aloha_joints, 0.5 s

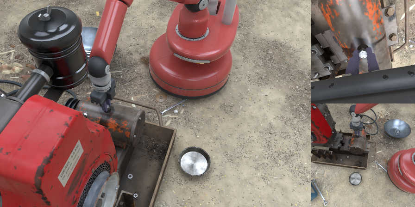R joints 40 54 31 79 -30 55 -86, 620 -225 327, 0 0 -100, -99 11 0, 18. Torso joints 85. Camera 1238 179 1249, -59 -19 -79, -30 95 0
[0.704, 0.935, 0.541, 1.385, -0.531, 0.967, -1.503, 0.16, 0.085]

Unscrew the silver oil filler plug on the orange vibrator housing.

[0.704, 0.937, 0.541, 1.381, -0.531, 0.970, -1.504, 0.29, 0.085]
